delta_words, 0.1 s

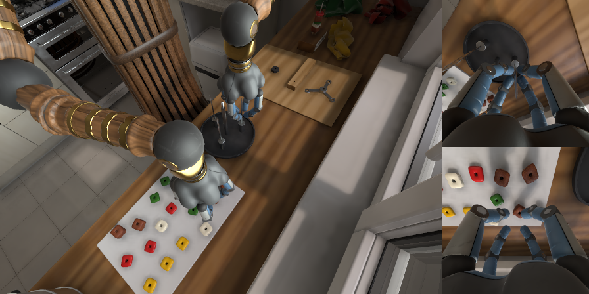R -100 555 169, 0 100 0, 99 0 13, 41, tips 0 -31 179, 30 0 179, 0 30 179, -30 0 179. L 11 523 444, 0 100 0, 52 0 85, 19, tips 0 20 178, 18 0 178, 0 -18 179, -18 0 179. Camera 637, -10 86 51, 99 11 0

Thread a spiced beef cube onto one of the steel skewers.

R right 7 down 10 away 9 tipaway 0 close 1t500500500i500500500m500500500r500500500 L up 24 tipaway 0 open 5t500502500i504500500m500496501r497500501
